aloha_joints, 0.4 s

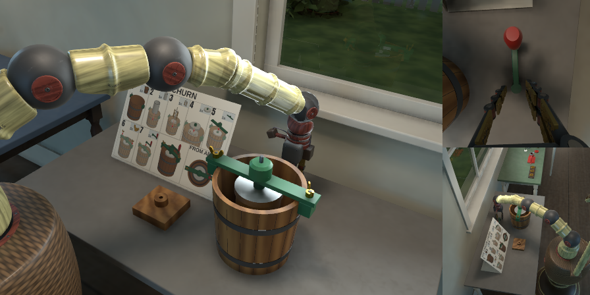R joints 34 63 19 39 0 59 59, 701 -447 39, 0 1 -100, 100 -5 0, 46. Torso joints 201. Base. Camera -210 -704 809, 73 40 -56, 49 -87 2
[0.590, 1.101, 0.340, 0.676, 0.005, 1.025, 1.027, 0.35, 0.201, 0.000, 0.000, 0.000]

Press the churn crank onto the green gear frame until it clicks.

[0.590, 1.116, 0.341, 0.669, 0.005, 1.014, 1.028, 0.35, 0.201, 0.000, 0.000, 0.000]
